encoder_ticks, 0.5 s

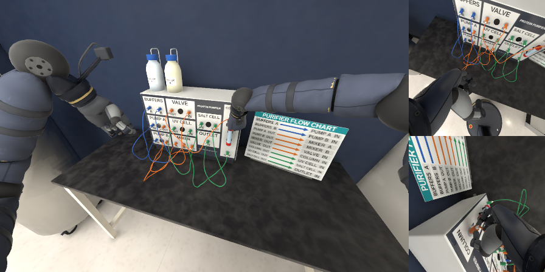R joints 122 16 -125 80 -93 52 46, 727 -90 335, 94 21 -26, -18 -31 -93, 3, tips 17 33 107, 18 57 107, 6 44 65, -10 40 59, -21 40 53. L joints 74 53 -28 109 92 -115 94, 458 236 400, -19 -64 -75, -77 -38 51, 21, tips 16 -22 106, 17 -72 107, 6 -43 74, -10 -40 66, -22 -39 60. Torso joints 714. Base. Head 4 34. Camera 137 7 624, 82 6 -56, 7 -100 0
3433,2234,621,2962,991,2645,2566,3,17,33,107,18,57,107,6,44,65,-10,40,59,-21,40,53,2894,2647,1727,3290,3095,740,3114,21,16,-22,106,17,-72,107,6,-43,74,-10,-40,66,-22,-39,60,714,0,0,2048,2093,2439

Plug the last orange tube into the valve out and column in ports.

3433,2227,617,2959,983,2646,2586,0,18,40,103,19,52,104,6,46,63,-10,41,57,-22,42,51,2894,2646,1726,3288,3094,740,3113,21,16,-22,106,16,-73,108,6,-44,75,-10,-40,66,-21,-39,59,714,0,0,2048,2091,2440
